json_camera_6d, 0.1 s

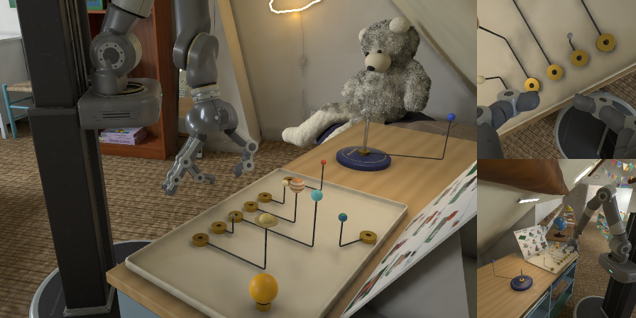R -30 42 921, 21 96 16, -94 25 -25, 42, tips 0 -34 158, 30 124 157, 0 31 160, -30 125 157. Base. Camera 1207, 0 -92 -38
{"arm": {"position": [-0.030, 0.042, 0.921], "rotation": [0.283, 0.094, -0.954, -0.935, 0.246, -0.254], "gripper": 0.042, "thumb": [0.000, -0.034, 0.158], "index": [0.030, 0.124, 0.157], "middle": [0.000, 0.031, 0.160], "ring": [-0.030, 0.125, 0.157]}, "base": [0.000, 0.000, 0.000]}

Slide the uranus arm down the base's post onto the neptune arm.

{"arm": {"position": [-0.020, 0.071, 0.920], "rotation": [0.306, 0.221, -0.926, -0.946, 0.182, -0.269], "gripper": 0.042, "thumb": [0.000, -0.034, 0.157], "index": [0.030, 0.124, 0.158], "middle": [0.000, 0.032, 0.160], "ring": [-0.030, 0.124, 0.157]}, "base": [0.000, 0.000, 0.000]}
